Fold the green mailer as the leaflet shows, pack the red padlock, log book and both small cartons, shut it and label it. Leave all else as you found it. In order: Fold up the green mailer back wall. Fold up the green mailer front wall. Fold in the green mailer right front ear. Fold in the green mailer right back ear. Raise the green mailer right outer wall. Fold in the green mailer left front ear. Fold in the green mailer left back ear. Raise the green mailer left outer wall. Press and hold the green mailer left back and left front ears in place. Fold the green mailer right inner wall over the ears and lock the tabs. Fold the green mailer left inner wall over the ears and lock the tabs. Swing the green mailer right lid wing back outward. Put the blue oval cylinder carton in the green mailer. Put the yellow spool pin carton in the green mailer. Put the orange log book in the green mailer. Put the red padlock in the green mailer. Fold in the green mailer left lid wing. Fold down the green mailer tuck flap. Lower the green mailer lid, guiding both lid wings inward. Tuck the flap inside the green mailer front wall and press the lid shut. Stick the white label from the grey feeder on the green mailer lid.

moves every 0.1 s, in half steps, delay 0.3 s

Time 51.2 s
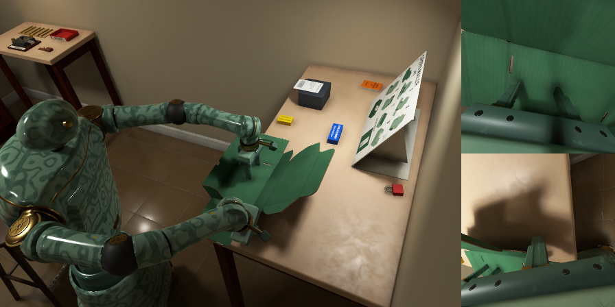C544 R489740407528591531460541418000e413672355 L488744478500600501453501412065e424690511

R473478532496500505500
R477476534494500504500 L501520498
R483474540494500504500
R486476544495500502500
R492476550495500502500
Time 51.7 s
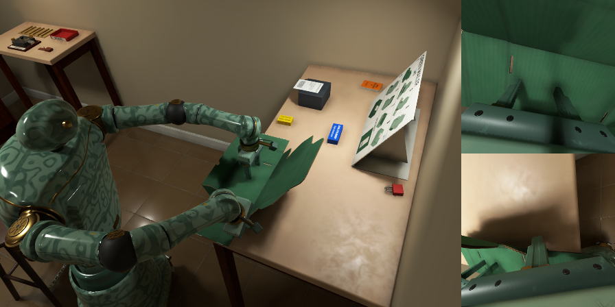C544 R483737413526592528459537417000e413667356 L488744478500600501453501412065e424690511

R497478554492500503500
R503482559492500503500
R509490557494500504500
R517500558494500504500
R524510554495500502500
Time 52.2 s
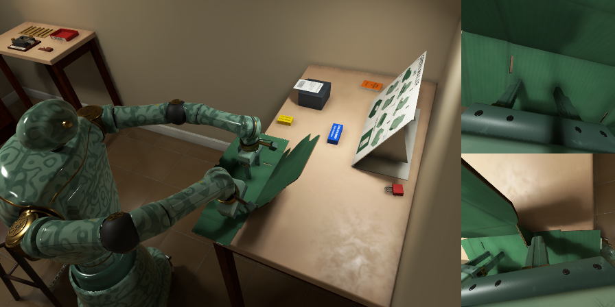C544 R479730427524595523458531415000e414662369 L488744478500600501453501412065e424690511

R533518549497502497500
R540526541499502491500
R543532529502500488500
R540534519502500488500
R526522510
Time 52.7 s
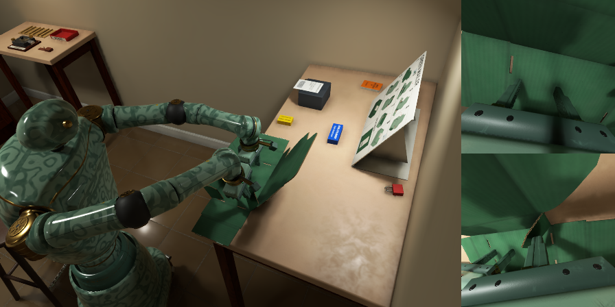C544 R484731439522596519457527414000e416666384 L488744478500600501453501412065e424690511

R506506500
R477480483500500506500
R450462462500500513500
R445462441500498511500e488434414
R448476427502498505500e482444399
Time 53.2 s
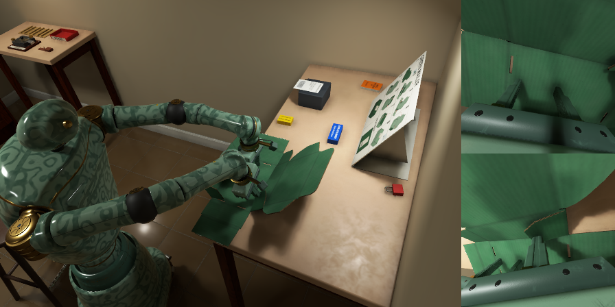C544 R491736444529594519458530414000e417673391 L488744478500600501453501412065e424690511

R443486431e474448400
R427486445501502498500
R408482461497502497500
R395482471496502494500
R394496470502500494500
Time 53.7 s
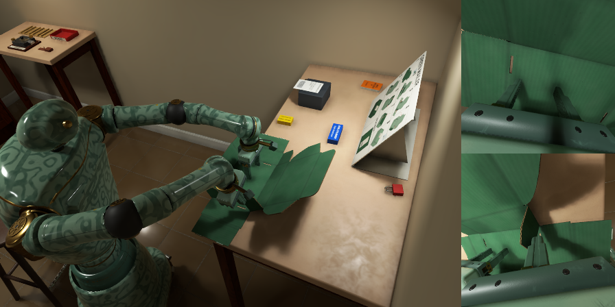C544 R475729428524595520458529414000e412656366 L488744478500600501453501412065e424690511

R396514463510498495500
R404534453519498494500
R410544449526496495500e453536388
R410548449529496496500e446574371
R418544452527496495500e440592377
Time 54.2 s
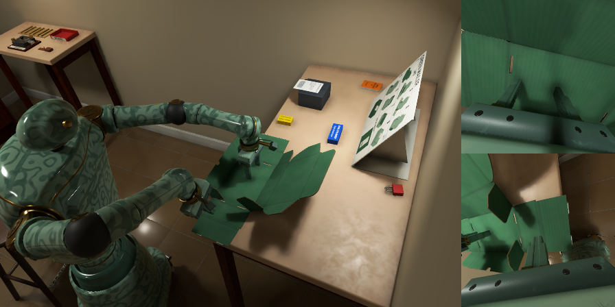C544 R449728419530592524459535416000e400647346 L488744478500600501453501412065e424690511

R447528469516498497500e456564424
Re483526472
hold
R504502501
R502508501
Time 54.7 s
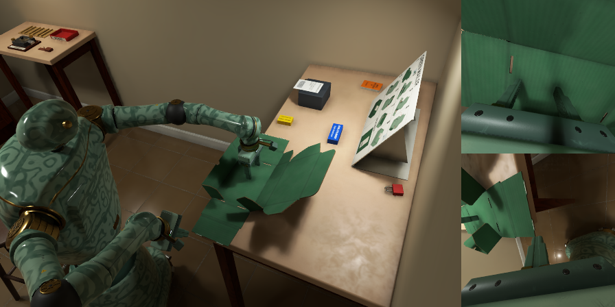C544 R431737409534584542464553423000e389662323 L488744478500600501453501412065e424690511

R503530508
R506552513
R508562518e535534522
R512558519e534534523
R517538523e530524522
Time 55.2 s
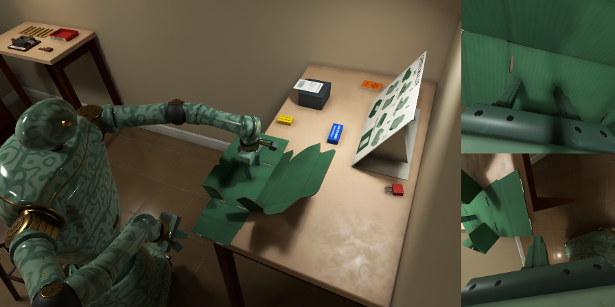C544 R430739409533584542463552423000e390664324 L488744478500600501453501412065e424690510

R519512524e523508524
R513480518e508486512
R507450509e493466502
R506438507e487456500
R509434510e490452505
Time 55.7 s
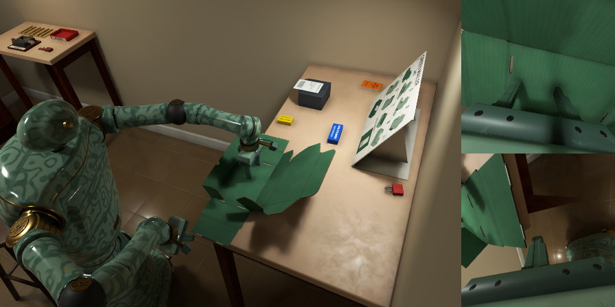C544 R434750415533585542463552423000e398670330 L488744478500600501453501412065e424690511

R513438516497500501500e493452512
R518440520497500503500e499454521
R522444526494500504500
R527448531492502505500
R532454535490502505500
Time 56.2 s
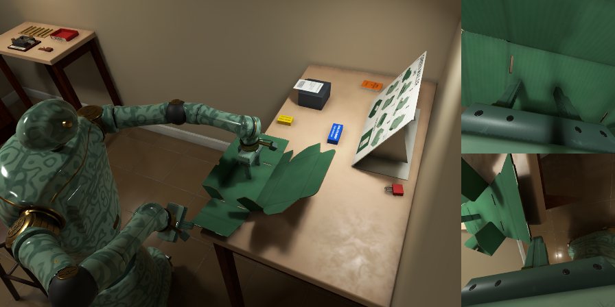C544 R435734418533585541463551423000e396658333 L488744478500600501453501412065e424690511

R535458539490500505500
R536464541489500507500
R539470545489500507500
R542480548490500505500
R540484552492500503500
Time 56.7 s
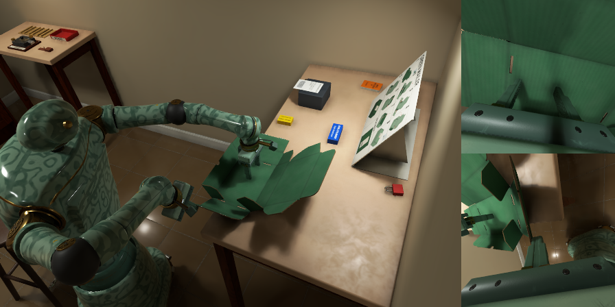C544 R442721426529590534460543419000e401649345 L488744478500600500453501412065e424690511

R542494552
R544504553497500501500
R543514550
R542522548
R541530545
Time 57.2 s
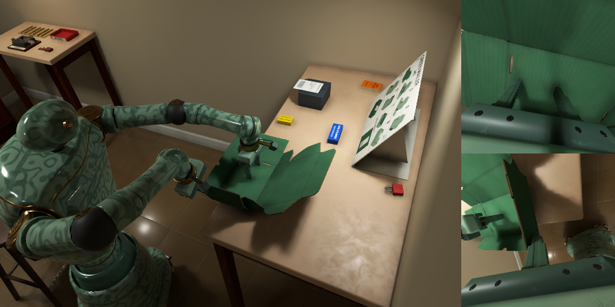C544 R451717437525593528459536416000e406648359 L488744478501600501454501411065e424690511

R538534542
R534536541
R532536535
R522528521
R509510504
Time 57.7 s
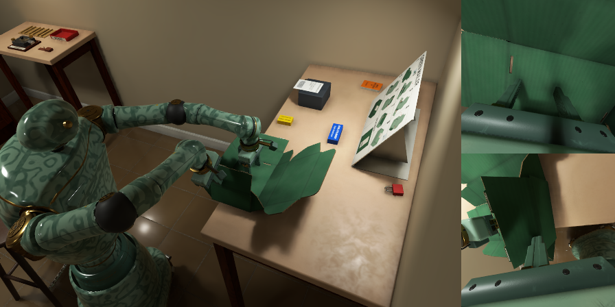C544 R461722449525593527459535416000e412654373 L488744478501600501454501411065e424690511

R485484471
R461464440
R444468417
R438482410500502500500e461460404
R437496408e456468402
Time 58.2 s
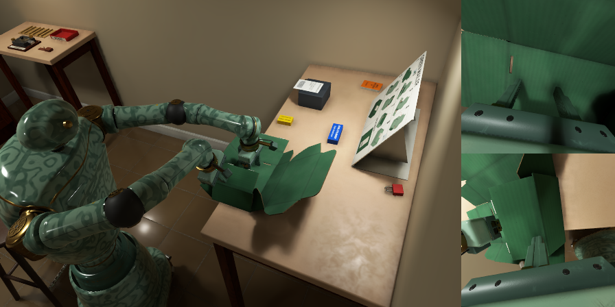C544 R463724452525593527459536416000e413657376 L488744478501600500454501411065e424690511

R434500409497500501500
R428500407480500507500
R432490414463502514500
R466458438465504519500
R506426468477502521540
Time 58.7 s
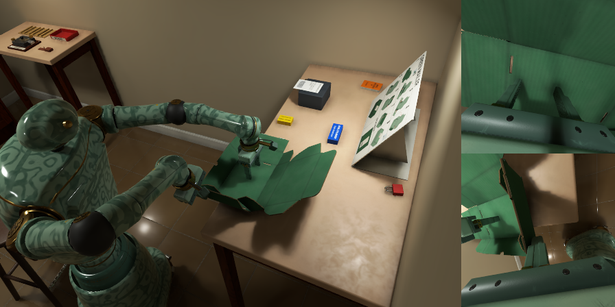C544 R445720428526593526458535416000e401646350 L488744478500600501454501411065e424690511

R539420504490500515540
R554434531495500509540
R540464530497500503526
R518488513
R504500500
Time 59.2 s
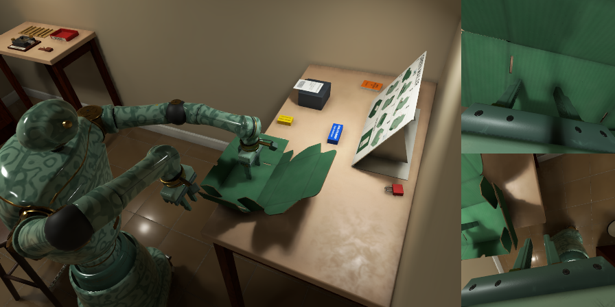C544 R442708418514599506454512412039e398638354 L488744478500600501454501411065e424690511

hold
hold
hold
hold
L498520499 B501501499
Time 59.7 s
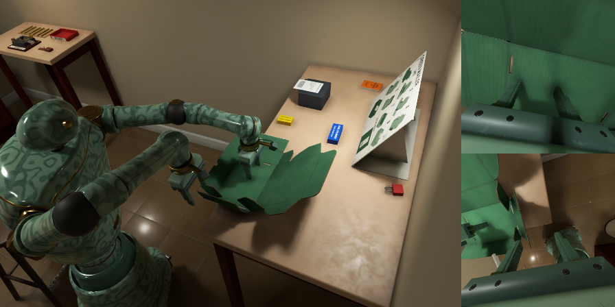C544 R447703422513599505454510412065e399637360 L488744478500600501454501411065e424690511

R500502500 L496520500 B502502498
R497502501 L493520502499498502500 B502503497
R496500500500498500500 L491518501 B503503496
R496500500 L489518502 B504504495
R494500500500496500500 L487518501498498499500 B505506495
R492502499 L484518503498498499500 B505507494
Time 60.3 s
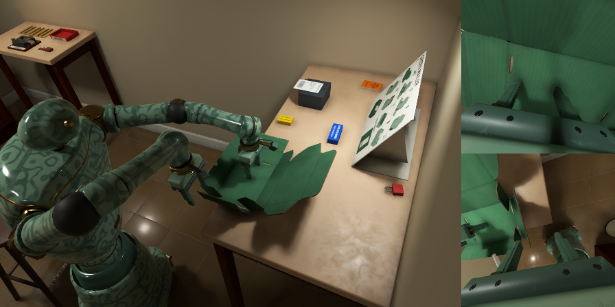C544 R447703422513599505454510412065e399637360 L488744478500600501454501411065e425690513

R491500501 L483518504 B506507492
R490500498499498502500 L481518506499498502500 B507507492
R488500498499496502500 L479518505499496502500 B508509491
R487502500500494500500 L477518504 B508510491
R487500501 L477518504500496500500 B509510490
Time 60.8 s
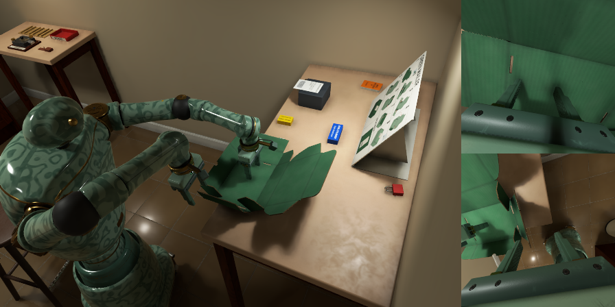C544 R447703422513599505454510412065e399637360 L488744478501600501454501411065e429691519

R485500501500496500500 L474518505500496500500 B509510489
R485500499500496500500 L474518507499496502500 B510511488
R485502499499494502500 L472518506499496502500 B510512488
R483502500499494502500 L470518506498496499500 B511512488
R483502500 L470518506498496499500 B511512487
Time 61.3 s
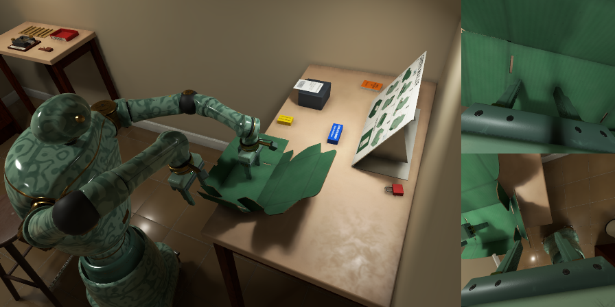C544 R447703422513599505454510412065e400636360 L488745478500600501454501411065e435690527

R481500499500496500500 L469518508499496502500 B511513486
R482500497502494501500 L470518506499496502500 B511513486
R482500497502494501500 L468518505500496500500 B512513487
R481500499500494500500e488492493 L468518505500496500500 B512513487
R483502500500494500500 L468518505500496500500 B512514486
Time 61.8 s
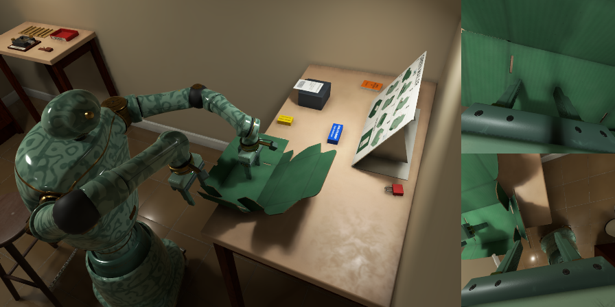C544 R447703422513599505454510412065e400635360 L488745478500600501454501411065e442690533

R481502499499494502500 L469518508498496499500 B512514485
R482500497499494502500 L469518508500496500500 B512513486
R482500497500494500500 L470518506500496500500 B511513487
R482500497500496500500 L470518506 B511513487
R483502500500496500500 L470518506500496500500 B511513487
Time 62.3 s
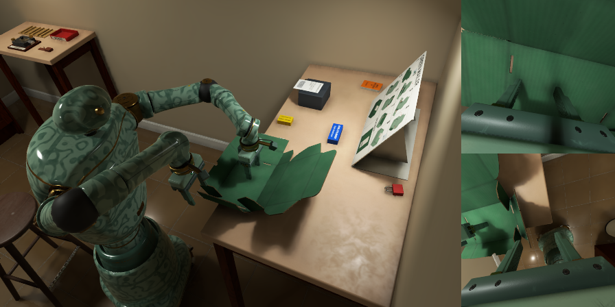C544 R447703422512599505454510412065e400635361 L488745478500600500454500411065e451689540

R483500500500496500500 L472518506 B511512487
R483502500500494500500 L472518506500496500500 B511512487
R485500499499494502500 L474518507 B510512488
R485502499499496502500 L474518505500496500500 B510511489
R485500499500496500500 L476518506 B509510489
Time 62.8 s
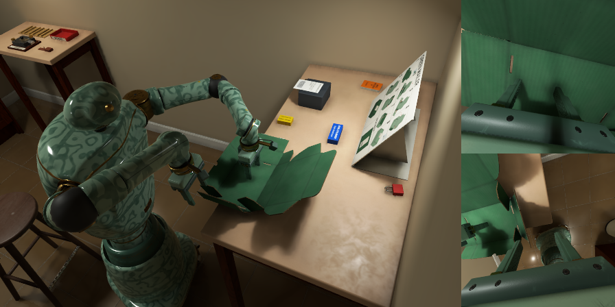C544 R447703422513599505454511412065e399634361 L488745478500600501454501411065e462688545

R485500499500496500500 L479518505500498500500 B509510490
R490500498500496500500 L480518503500498500500 B508510490
R491502501 L481518504498498499500 B507509491
R492502499500496500500 L483518504500498500500 B506507492
R490500498 L486518503500498500500 B506506493
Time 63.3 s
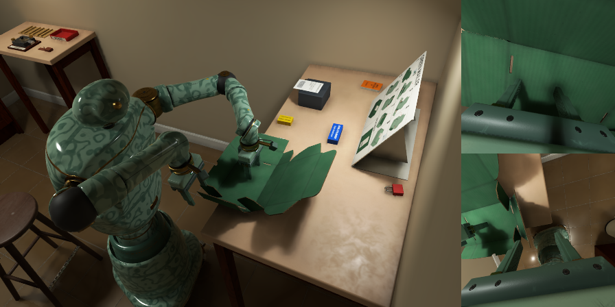C544 R447703422513599505454510412065e399634361 L488745478500600501454500411065e470687548

R492500499 L488518504 B506506494
R494500500501498503500 L489518502 B505506495
R498500499 L493518502500500500500 B504504496
R498500499500498500500 L495518502 B503503496
R498502499 L497518501 B502502497
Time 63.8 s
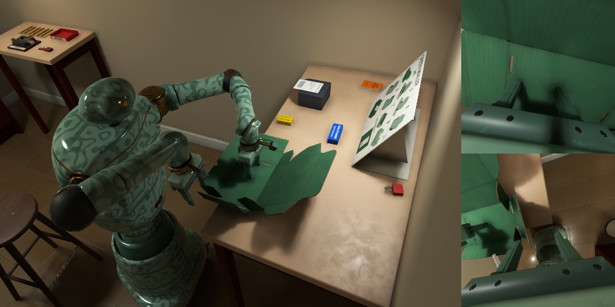C544 R447703422513599505454511412065e399634361 L488745478500600500454500411065e475687549

L500518500498500499500
B500501500
hold
L502518501
hold
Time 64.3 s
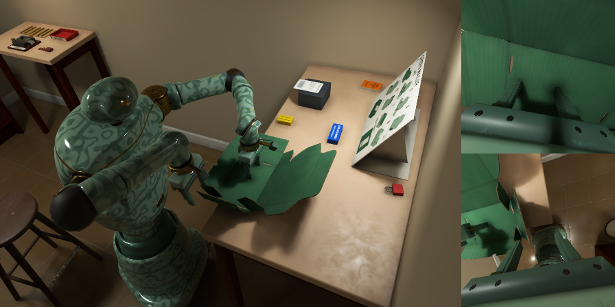C544 R447703422513599505454511412065e399634361 L488744478500600500454500411065e477687549

hold
L502502501500500500500
R502502501
R502502501e502492501 L503504499e496498500
Re503484503 Le492494499
Re505478504 Le488490498
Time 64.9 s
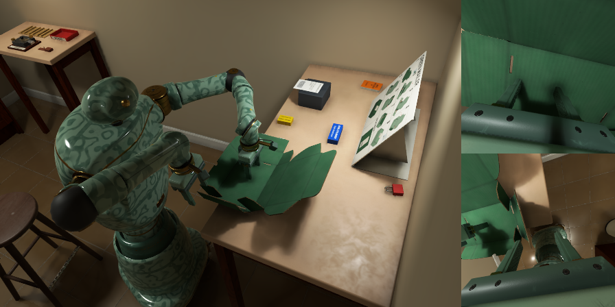C544 R448703422513599505454511412065e399634361 L488744478500600501454501411065e477687549

Re505478504 Le488486498
Re505476504 Le486486497
Re505476504 Le486484497
Re505476504 Le486484497
R500500500e505478504 Le489486496
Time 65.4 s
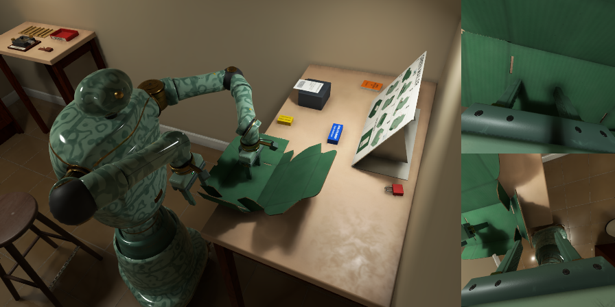C544 R448703422513599505454510412065e400630362 L488744478500600500454500411065e475684549

R500498500e503480503 L500502500e489488496
Re503486503 Le493492497
R500498500 L500500500
hold
hold
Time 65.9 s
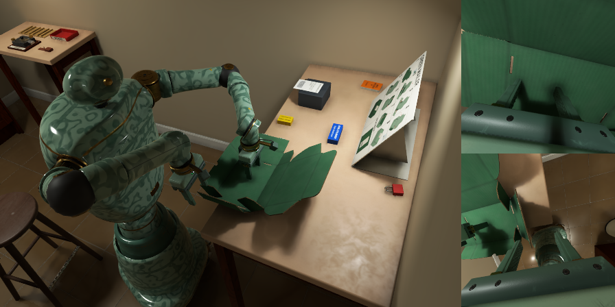C544 R447703422513599505454510412065e401624364 L488744478500600500454500411065e472680547

hold
hold
hold
R536502529499500504500 L500476500
R571504557495500509500 L499450504
R585516575494498511500 L503422516493500502500
